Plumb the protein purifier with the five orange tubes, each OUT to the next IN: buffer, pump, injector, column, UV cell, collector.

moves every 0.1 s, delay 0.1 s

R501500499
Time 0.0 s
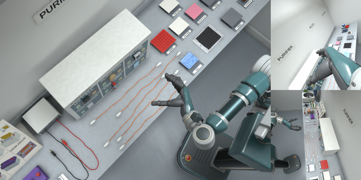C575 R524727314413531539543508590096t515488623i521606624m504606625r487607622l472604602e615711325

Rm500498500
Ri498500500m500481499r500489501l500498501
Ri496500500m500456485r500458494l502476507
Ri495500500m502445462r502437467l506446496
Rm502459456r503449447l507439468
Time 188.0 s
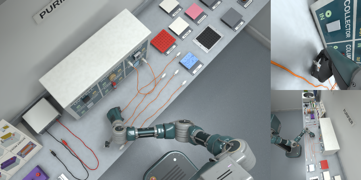C575 R478866319534587535429500570003t517533607i518558608m506543574r490540566l478539560e563826291

Rt501507495i501493495m500500497r500500497
Rt501509496i502492496m500500497l501500497
Ri502491496m500500497r500500497
Rt500508496m500500497r500500497l501500498
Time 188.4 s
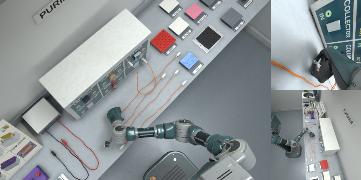C575 R478867319534587535429500570002t518534606i519558608m506543570r490540563l479539557e563826291

Rt500509496i501490495m500500497r500500497l500500498
Rm500500497r500500497l500500498
hold
R498500497m500500497r500501497l500501498
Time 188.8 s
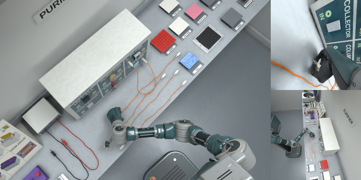C575 R478867319534587535429500570002t518534606i518558608m506543567r490540560l479540555e563826291

R494499493e494496502
R489499488e489492503
R486499486m500501498r499501498l500501498e485490502
R484499484e482488501
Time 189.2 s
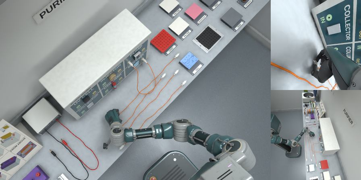C575 R474867315534587535429500570002t518534606i518558608m506544564r490541557l479541552e558824291

R484498484e481487500
R485498485m500501499r500502499e483488499
R488499488e486490498
R493499492e491493499
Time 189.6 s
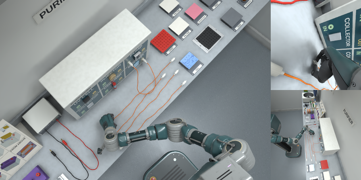C575 R467866309535587535429500570003t518534606i518558608m506545563r490543556l478541551e551819291

R497499496
hold
hold
hold
hold
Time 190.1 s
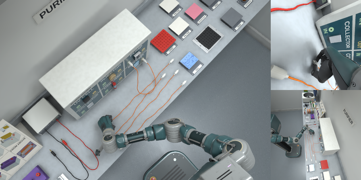C575 R467866308534587535429500570003t518534606i518558608m506545563r490543556l478541551e550818290

hold
R501500500
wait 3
Rt500504498i501495497
Rt501500500i500499500e500498503
Rt500499500i500501500
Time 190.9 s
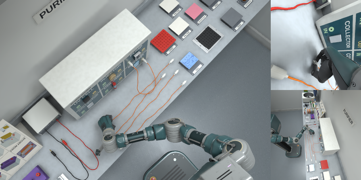C575 R467866308534587535429500570003t518534606i518558608m506545563r490543556l478541551e550818291

Rt500498500i500502500
Rt500497500i500502500
Rt500497500i500503500
Rt499493500i499508500m500499504r500499504l500500502
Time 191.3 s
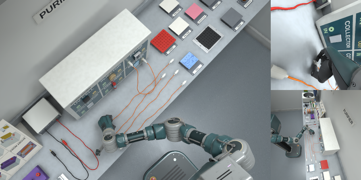C575 R467866308534587535429500570007t518531606i518560609m506545563r490543556l478541551e550818291

Rt499496500i499507499m500498507l500499503
Rm500498508r500498507l501498506
Rm500500507
Rr500501503l500500503
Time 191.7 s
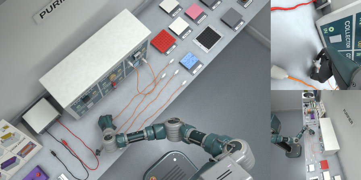C575 R467866308534587535429500570014t517526607i517567608m506543570r490541562l478540556e550818291

Rm500500503r500500502l500500502
R502494500r500500502l500500502e500496506
R503485501m500500501r500499502e499491514
R512479508502500499500e504488524
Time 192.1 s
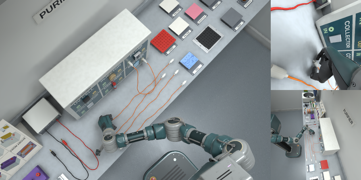C575 R467865308534587535429500570014t517526607i517568608m506543574r490541565l478539559e550816294

R527479517504500496500e515492530
R540480526506500494500e525496532
R546480530507500493500r500500501
R549482532507500492500
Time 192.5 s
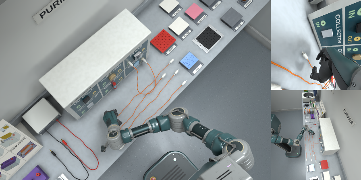C575 R480855317539582541429499570014t517526607i517568608m506544574r490541565l478539559e560814308

R550485532507501492500
R550487533507501493500
R549489534506500493500
R549491535506500494500
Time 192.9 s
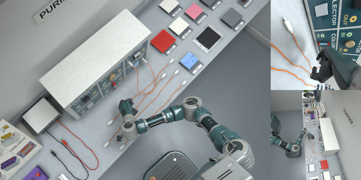C575 R499850330546575548429499570014t517526607i517568608m506544574r490541566l478539559e573813316

R548493537505501495500
R547494539504501496500
R545494541503500496500
R544495543e546480515
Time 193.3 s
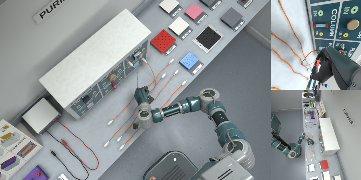C575 R523846349552567553429500570014t517526607i517568608m506544574r490541566l478539559e598807327

R542497545501500498500e545478512
R539500547501500499500e541479508
R536504549e535481505
R533507551501500500500e528484503
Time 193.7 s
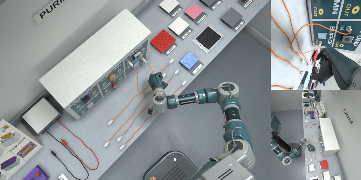C575 R539845367554565554429500570014t517526607i517568608m506544574r490541566l478540559e612800330

R530510553e521487502
R526514550e513492501
R521517544500500500500e506496500
R514520532
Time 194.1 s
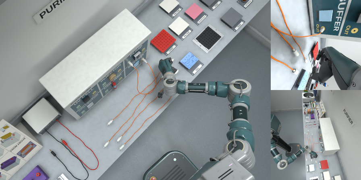C575 R552850390554564554429500570014t517526607i517568608m506544574r490541566l478540559e622795331

R507520518
R501516507
R499507501
hold
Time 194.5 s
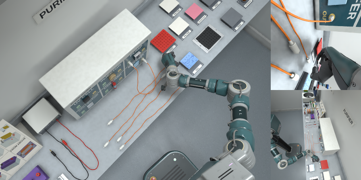C575 R556858400554564554429500571014t517526607i517568608m506544574r490541566l478540559e620796330

hold
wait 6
R499499498
hold
hold
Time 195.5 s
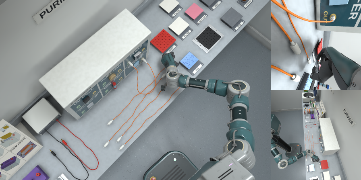C575 R555859400554564554429500570014t517526607i517568608m506544574r490541566l478540559e620796330

hold
R498507497500499501500
R496515496
R496517496500499501500
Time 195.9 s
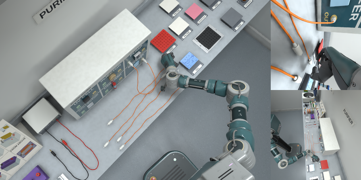C575 R555861399553565555428500570014t517526607i517568608m506544574r490541566l478540559e620797330

R497514497
R499508498
hold
hold
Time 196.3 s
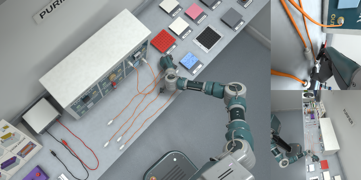C575 R553866399552565555428499569014t517526607i517568608m506544574r490541566l478540559e618800329

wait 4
Rt500505500i500495500
R500500499
Ri501495500
Ri501495500
Rt500501500i500495500
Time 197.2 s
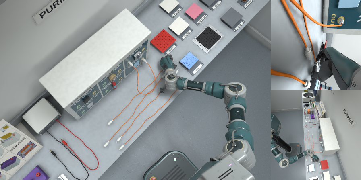C575 R554866399552565555428499569008t517531607i518563608m506544574r490541566l478540559e618800329

Rt500502500i500495500
Rt500503500i500495500
Ri500499500
Rt501502498i501497498m500500499r500500499
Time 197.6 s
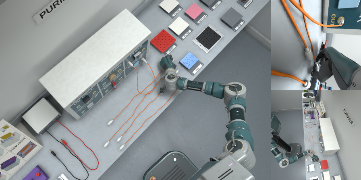C575 R553866399552565555428499569003t517533607i518558609m506544574r490541566l478540559e618800329

Rt501505496i501494496m500500497r500500497l501500498
hold
Rt500502499i500496498m500500497r500500497l501500497
Ri501496498m500500497r500500497
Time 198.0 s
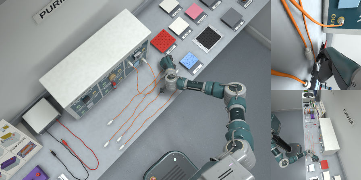C575 R554866399552565555428499569002t518533606i518558608m506544571r490540564l479540557e618800329

Rm500500497r500500497l500500498
R500498499t500503498i501495497m500500497r500500497l500500498
R500489499t501507496i502492495m500500497r500500497l500500498
R502479497501499500500t501510495i502489494m500500497l500501498
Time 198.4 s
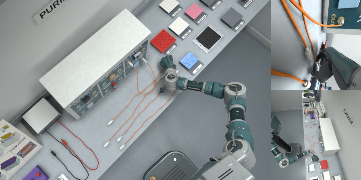C575 R554866399552565555428499569002t518534606i519558608m507544568r490540561l479540555e618800329

R508471487500496499500m500500497r500501498l500501498
R516469475500492497500t501511494i502487493r500501498l500501498e533476502
R524473464499488496500t501513493i503486492m500501498
R527478457499486495500t501516492i503484490r499501498l500501499
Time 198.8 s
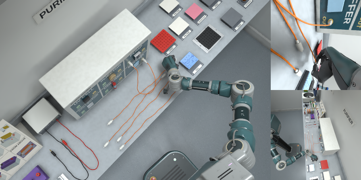C575 R558854392549564560422501563002t518534606i518558608m507544564r490541558l478541552e632790329

R522475455499483493500t502518490i504482488l500501499
R512468458499481493500t502521488i505480486r500501499
R496460467498481493500t503523485i505478483m500500499r500502499
R483455476499482493500t503525483i506476481
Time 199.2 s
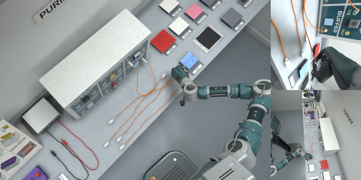C575 R566842375538561570409509541003t518534607i518558608m507545563r490542556l478542551e647777326

R475452483499483494500i506476481
R474452487499484494500t503524485i506477483
R474452487499485495500t502521486i505479484
R473452487499485495500t502522486
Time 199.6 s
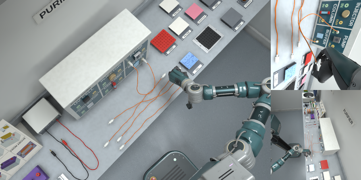C575 R556824369526559577404518519002t518534607i518557609m507545562r490543556l478542551e647773327

R473452487499484495500
R473452488499484494500t501517489i504483488m500501499l500500499e487489510
R474451488499485495500t502519488i505481486m500501500e484488511
R475450489499486495500t502522486i505479484
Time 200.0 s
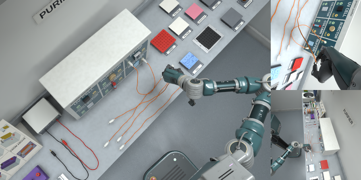C575 R545804364512558581403526496003t518534607i518557609m507545562r490543556l478542551e643769330

R478449492499488496500t503524484i506477482l501500500
R481447496499490496500t502521487i505480485
R484446500499492497500t501517490i504483488m500500499
R486445502499494498500t500512493i503487491r500500499
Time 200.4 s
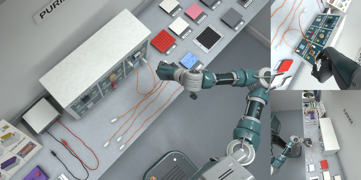C575 R534779361500558581408533477003t518534607i518557609m507546562r490544556l478542550e630763337

R488445503500495498500i503487492
R489445503500495498500m500500501
R489445504500496499500r500500501
R489445505500496499500e474474505
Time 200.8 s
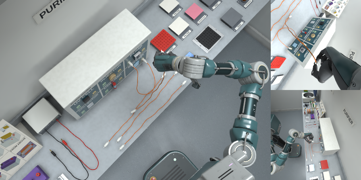C575 R529755363495559580412535469003t518534607i518557609m507546562r490543555l478542550e618755341

R490447511500496498500
R492452520500496498500t500513493i503486491
R498467534500497499500
R504483546t501514492i504485490
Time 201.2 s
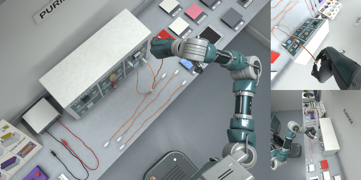C575 R525734370492560580415537464003t518534607i518557609m507546563r490543556l478542550e608745342

R508496553t502517490i504483487
R509502553501500500500t502519488i504481485
R508504549t502522486i505479483
R506504543t503524484i506477481
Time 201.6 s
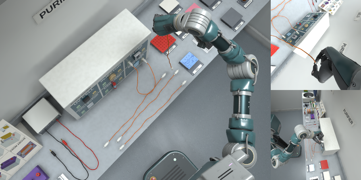C575 R528732393492560579415537463003t517534607i519557609m507546563r490543556l478542550e606745342

R505503533t503525483i505476480
R504501523
R503500511t503523485i505477482
Rt503519488i504480485m500500499r500500499
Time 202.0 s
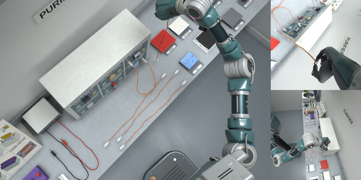C575 R530733407491560580415537463003t517534607i519558609m507546563r490543556l478542550e603744342

Rt502515491i503484488m500500498r499501498l499501499
Rt501511494i502487491
Rt501511494m500499500
Rm500500501r500499501l501499501
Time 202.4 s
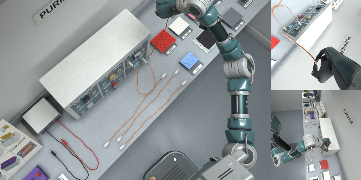C575 R530734408491560580415537463002t517534606i521557609m507546561r489544555l477543549e603744342

hold
hold
hold
hold
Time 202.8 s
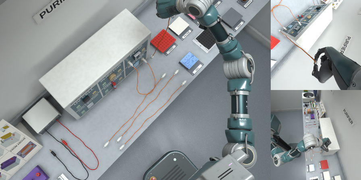C575 R530734408491560580415537463002t516534606i523557608m507546562r490543556l478542550e603744342

Rt504511495
hold
hold
hold
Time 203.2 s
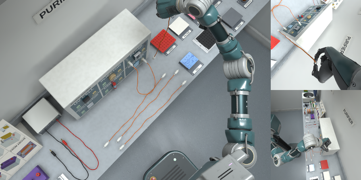C575 R530734408491560580415537463002t517534606i523557608m507546562r490543556l478542550e603744342

hold
hold
hold
hold
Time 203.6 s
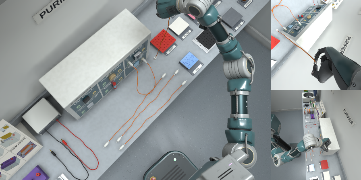C575 R530734408491560580415537463002t517534606i523557608m507546562r490543556l478542550e603744342

hold
hold
Rt504511495i498487491
hold
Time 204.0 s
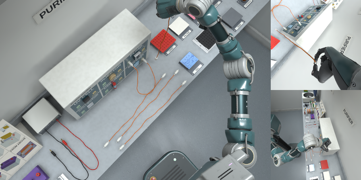C575 R530734408491560580415537463002t517534606i523557608m507546562r490543556l478542550e603744342

hold
hold
hold
hold
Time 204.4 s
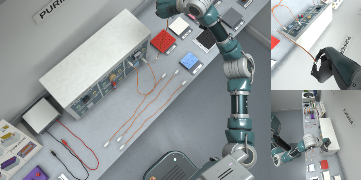C575 R530734408491560580415537463003t520533607i520557608m507546562r490543556l478542550e603744342

hold
hold
hold
hold
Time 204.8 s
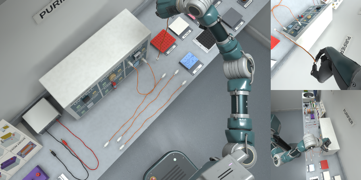C575 R530734408491560580415537463003t520533607i520557608m507546562r490543556l478542550e603744342

hold
hold
hold
hold
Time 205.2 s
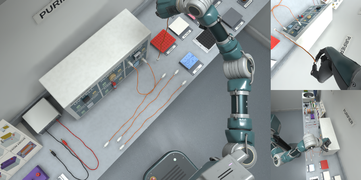C575 R530734408491560580415537463003t520533607i520557608m507546562r490543556l478542550e603744342

hold
Ri501488492
hold
hold
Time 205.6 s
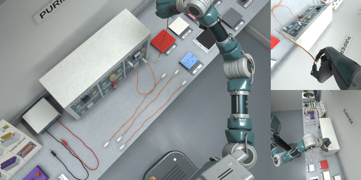C575 R530734408491560580415537463003t520533607i519557608m507546562r490543556l478542550e603744342

hold
hold
hold
hold
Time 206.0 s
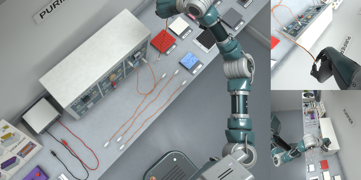C575 R530734408491560580415537463003t520533607i518557608m507546562r490543556l478542550e603744342

hold
hold
Rt500513493
hold
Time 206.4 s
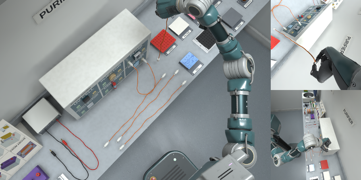C575 R530734408491560580415537463003t521533607i518557608m507546562r490543556l478542550e603744342

hold
hold
hold
hold
